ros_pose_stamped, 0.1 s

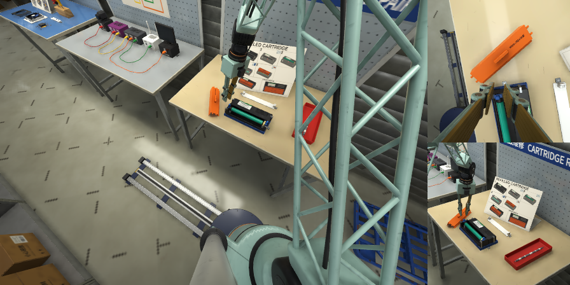R 653 532 121, -10 8 -99, 94 -32 -12, 27. Camera 35 245 759, 41 25 -88, 53 -85 0
pose: {position: {x: 0.6530, y: 0.5320, z: 0.1208}, orientation: {x: -0.812, y: -0.580, z: 0.019, w: 0.061}}
gripper: {position: 0.0267}

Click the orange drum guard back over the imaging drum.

pose: {position: {x: 0.6649, y: 0.5550, z: 0.1198}, orientation: {x: -0.876, y: -0.466, z: 0.032, w: 0.121}}
